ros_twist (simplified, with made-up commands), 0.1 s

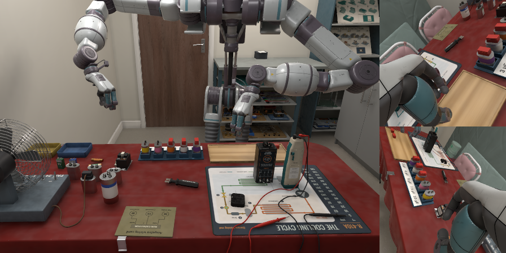R 374 -527 196, 1 0 -100, 57 82 0, 10, tips 24 37 133, 26 80 136, 8 54 93. L 339 71 119, -1 -2 -100, -96 27 0, 30, tips 21 -33 153, 34 -83 154, 9 -84 154. Base. Camera 1438 65 600, -90 -18 -39, -19 98 -1

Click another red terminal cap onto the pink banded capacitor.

right_twist: {linear: {x: 0.000, y: 0.000, z: 0.000}, angular: {x: 0.00, y: 0.00, z: 0.00}}
right_gripper: {position: 0.010}
right_thumb: {thumb_x: 0.000, thumb_y: 0.000, thumb_z: 0.000}
right_index: {index_x: 0.000, index_y: 0.000, index_z: 0.000}
right_middle: {middle_x: 0.000, middle_y: 0.000, middle_z: 0.000}
left_twist: {linear: {x: 0.040, y: 0.273, z: -0.016}, angular: {x: 0.08, y: 0.00, z: 1.02}}
left_gripper: {position: 0.030}
left_thumb: {thumb_x: 0.000, thumb_y: 0.000, thumb_z: 0.000}
left_index: {index_x: 0.000, index_y: 0.000, index_z: 0.000}
left_middle: {middle_x: 0.000, middle_y: 0.000, middle_z: 0.000}
cmd_vel: {linear: {x: 0.000, y: 0.000}, angular: {z: 0.00}}
